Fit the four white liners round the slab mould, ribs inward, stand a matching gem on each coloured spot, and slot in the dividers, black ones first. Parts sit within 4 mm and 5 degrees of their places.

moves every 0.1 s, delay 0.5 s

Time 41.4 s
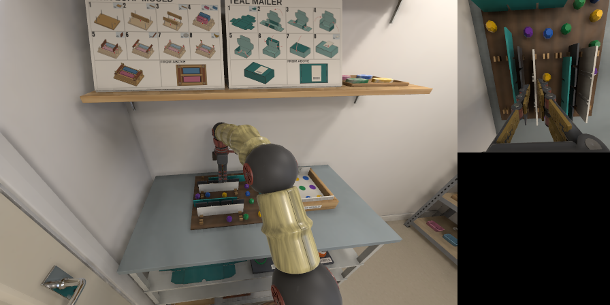C534 R494646411501600501509500400017e526550314

hold
hold
R503499500
R504499500
hold
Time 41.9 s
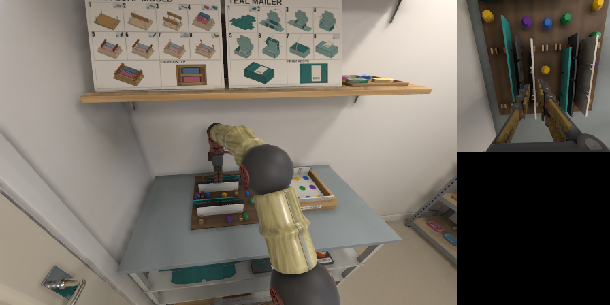C534 R490646410500600500509500400017e523551314

hold
R501498499
hold
R501505499500499500500
R500513498
R500517498
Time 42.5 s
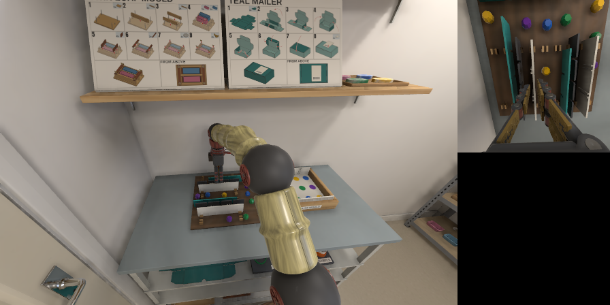C534 R490646411500600500509500400017e524551314

R501514499500500500483
R501509500
R501504500
R501500499
hold
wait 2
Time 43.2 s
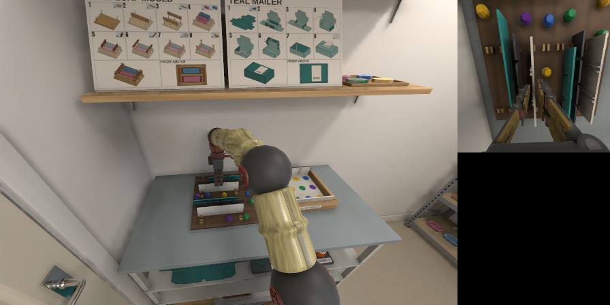C534 R490653410500600500510500401017e523552315

R501499500
hold
hold
R501489499
R501477499
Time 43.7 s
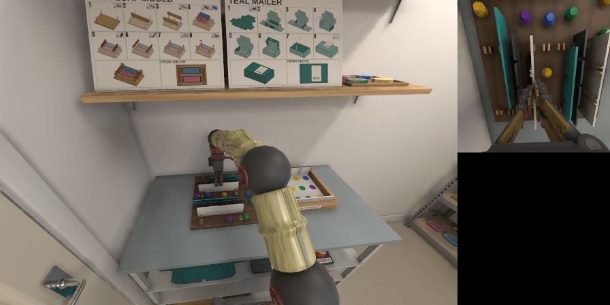C534 R490654410500600500510500401004e523552315

R501458499
R504447499
R514450499500506500500
R528464499500513500500
R546482499499520500500
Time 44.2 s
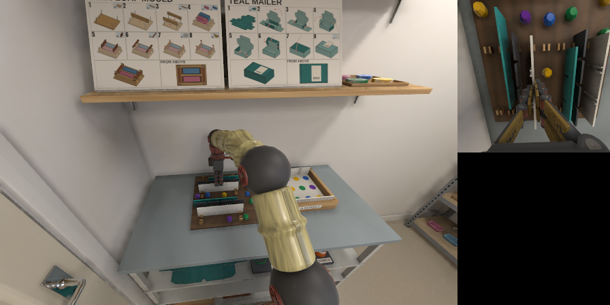C534 R490653410500600500510500401004e523552315

R559494499499526500500
R565501499500529500500
R565501499500530499500
R565501498500530499500
R565501498500529499500
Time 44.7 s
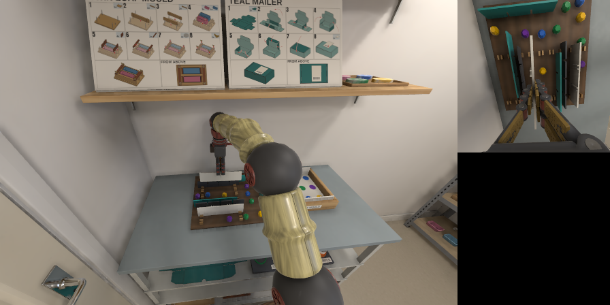C534 R495632410500600500502500400004e527547311

R564501498500529499500
R564500498500529499500
R564501498500530499500
R563501498500529499500
R557501498500526498500
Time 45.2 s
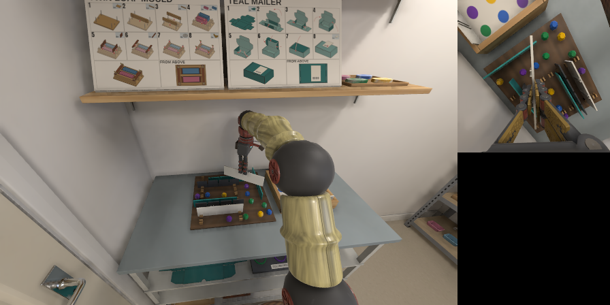C534 R527632410499600500453500412004e538544307

R549501498500523498500
R536500499500517498500
R523499499500511499500
R510498499500505499500
hold
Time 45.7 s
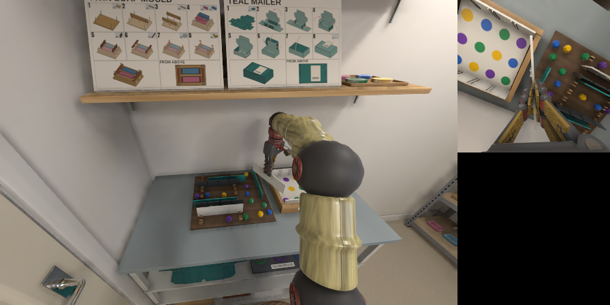C534 R560633409499600500415499447004e549544306

hold
hold
hold
hold
R499497498
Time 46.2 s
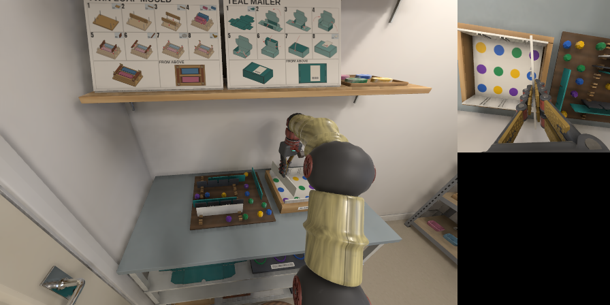C534 R576634408501600500404501472004e554545308

R497497498
hold
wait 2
R500501499
R501505498
R500510498
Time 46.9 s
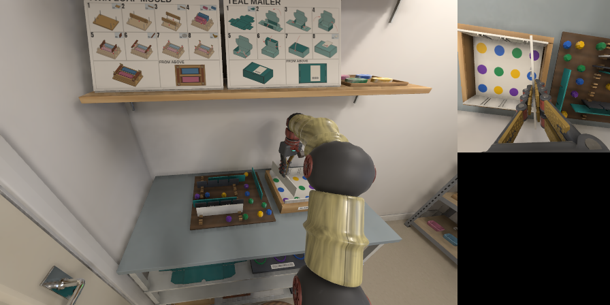C534 R576634408501600500404501472004e554545307

R499511498501501500500
R494508498501505500500
R489505497500510500500
R487503497500512500500
R487505498500511500500
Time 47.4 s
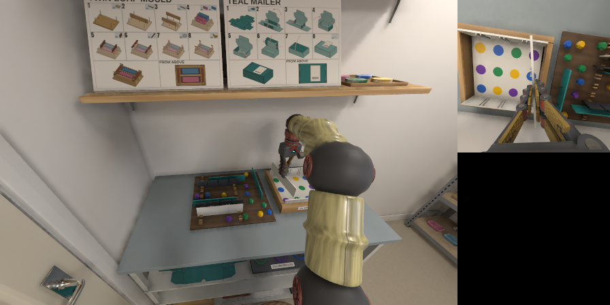C534 R576636408501600500404501472004e554545308

R491515498500507500500
R495526498
R499526499
R500517499
R500508498
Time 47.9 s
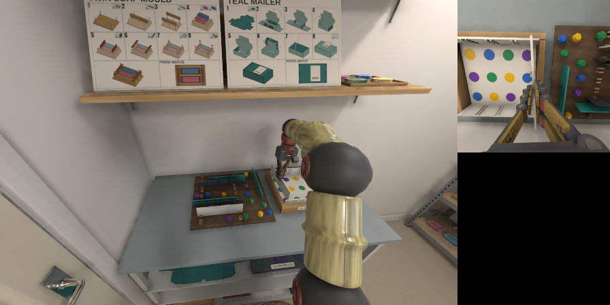C534 R572640408501600501401501485004e553545307

R499505498
hold
hold
R499500499500500500510
R500500499500500500506
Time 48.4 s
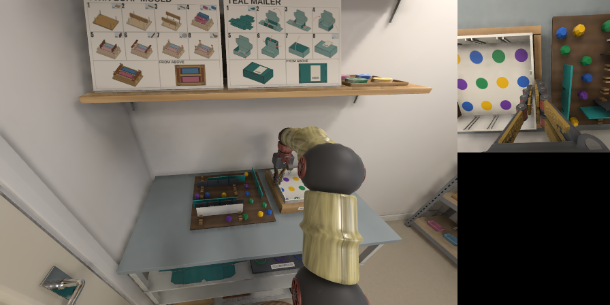C534 R571651408501600500401501489004e552547310

hold
hold
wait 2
R499497498
R498494498
R497489498
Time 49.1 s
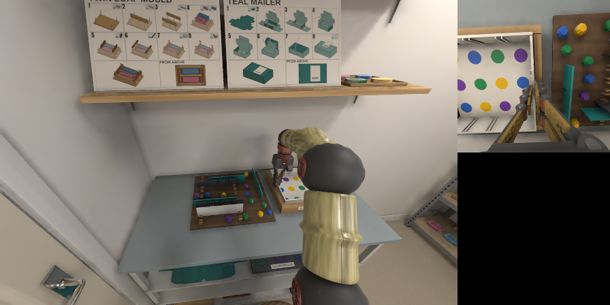C534 R571653408501600501401501489008e553548310

R498481499
R497475498500501500506
R487474493500508501500
R473477487500516501500
R458487479499524500500
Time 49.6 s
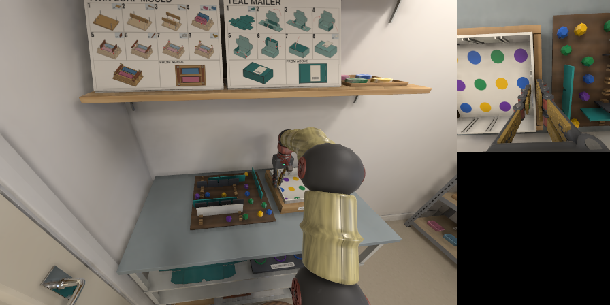C534 R570652408501600500401501489012e552548310

R448497475499529500500
R444503473499532500500
R444503473500533500500
R444503473500533501500
R444503473499533501500
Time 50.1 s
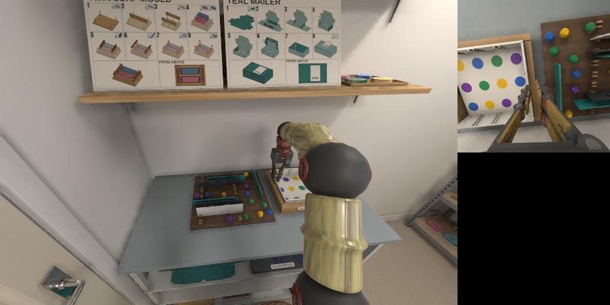C534 R565642405500600501400500501012e550544305

R444503473499533501500
R444503474499534501500
R444504473500534501500
R445504473500533501500
R450503476499529501500
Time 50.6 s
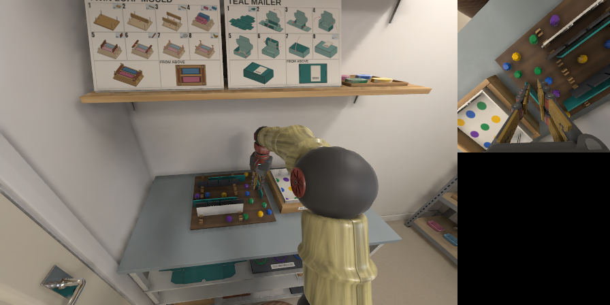C534 R537643393501600501415500553018e541539293

R457502480499526501500
R469501485499519501500
R480500490500513501500
R491499495
R498499498500502501500
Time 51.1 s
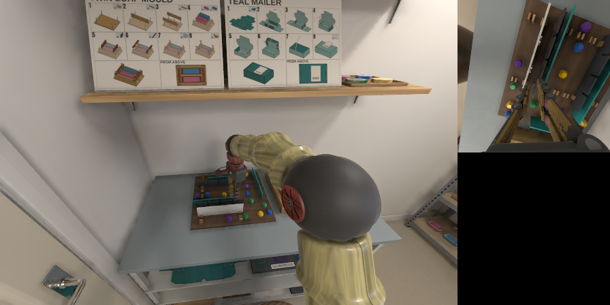C534 R508645380501600501460500592018e535538285

hold
hold
hold
hold
R502498500
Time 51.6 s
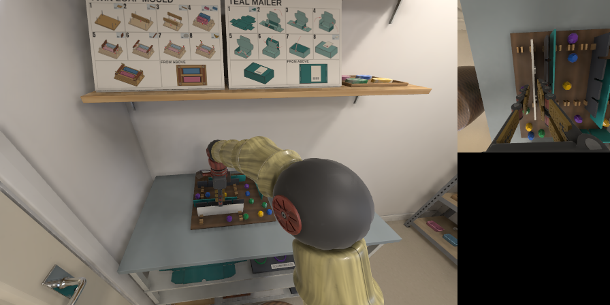C534 R494646373501600500489500599018e532538284

R503498500
hold
hold
hold
R501507499
R502515499
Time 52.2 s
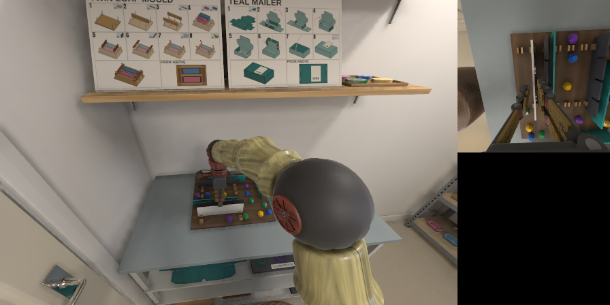C534 R494646373500600500490500599018e532538284

R502518499
R501514500500500500482
R501508500
hold
R501499499
hold
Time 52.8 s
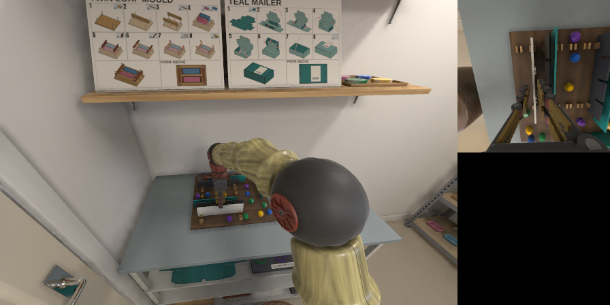C534 R494651373500600500490500599018e532538285

hold
hold
hold
hold
R501489499
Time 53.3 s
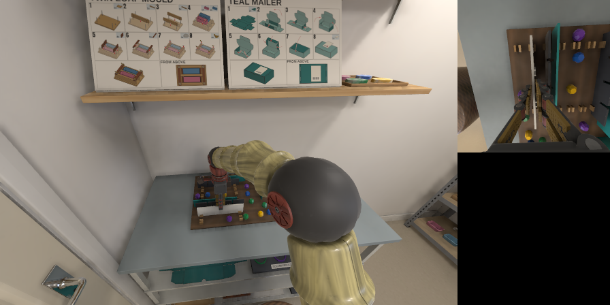C534 R494654373500600500490500599006e531539286

R501477499
R501464500
R503457500
R511456502500497500500
R522460506500493500500
R540475512499488500500
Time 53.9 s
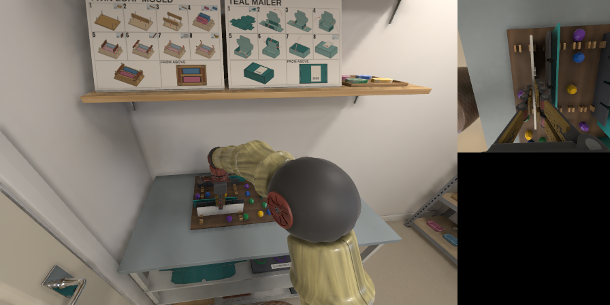C534 R494653373500600500490500599004e531539286

R555490517500484500500
R563500519500482500500
R564500519500482500500
R564500518501482499500
R563500519501481499500
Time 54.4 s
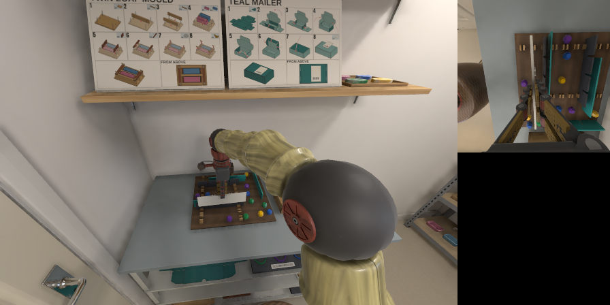C533 R498634374500600501485499599004e535536280

R563500519501481499500
R563500519501481499500
R564500519501482499500
R564500519501482499500
R563500519501481499500
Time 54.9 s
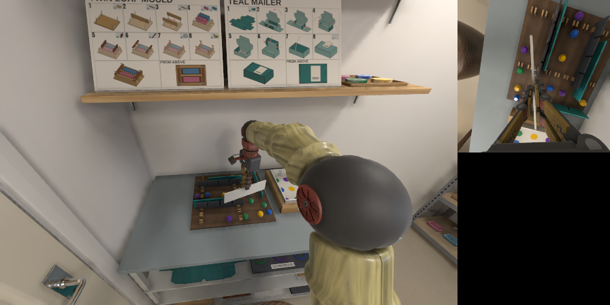C534 R528632383499600500456500590004e540536283

R562501519501481499500
R562500519501481499500
R562500519501481499500
R562500519501481499500
R562501518501482499500
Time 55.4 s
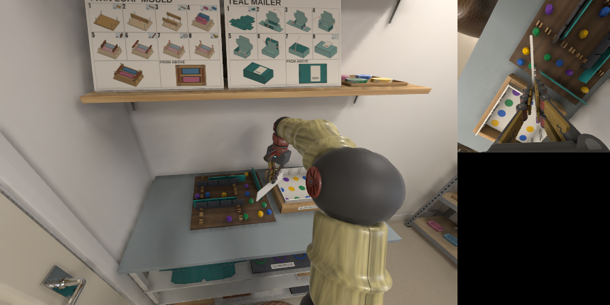C534 R560632393499600500429499571004e548538292

R562500518501482498500
R561500518501482498500
R555500517501483498500
R547500514501485499500
R534499510501489499500
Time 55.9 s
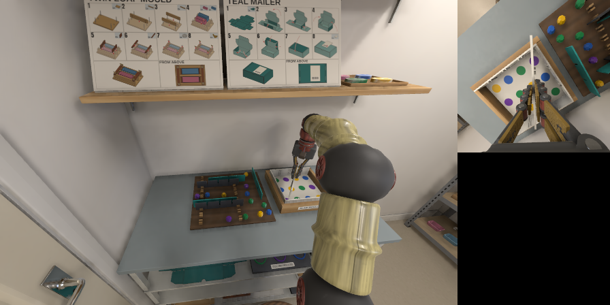C534 R592632403499600500410499543004e560545305

R523498506501493498500
R510498502
R503498500
R499498499
hold
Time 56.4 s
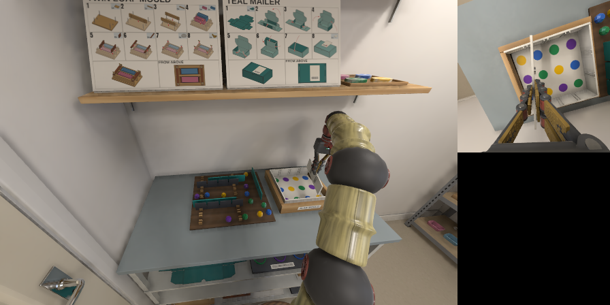C534 R621633412500600500401500514004e574556318

hold
hold
R498498498
hold
hold
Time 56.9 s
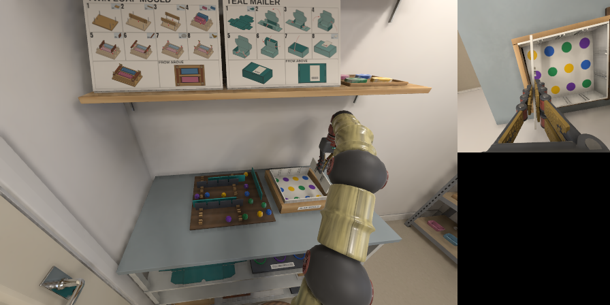C534 R628633414501600501400501507004e577559321

hold
R499502498
R499507498
R499511498
R501511499500499500500
R505509499500495500500
R510505500500491500500
